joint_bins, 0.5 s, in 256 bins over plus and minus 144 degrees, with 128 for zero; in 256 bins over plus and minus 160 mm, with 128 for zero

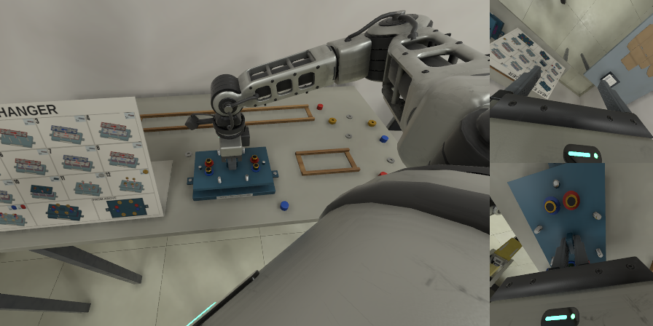R joints 81 53 -101 111 -102 75 1, 395 -216 895, 0 0 -100, 86 -51 0, 12. L joints -21 141 39 63 132 -113 10, 411 368 1352, 0 0 -100, 0 100 0, 110. Torso joints 464. Base. Head -36 52. Camera 101 -44 1330, 50 -36 -79, -59 -81 0

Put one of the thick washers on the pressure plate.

128 128 128 128 128 128 128 69 128 128 128 128 128 128 128 255 128 128 128 128 128 128
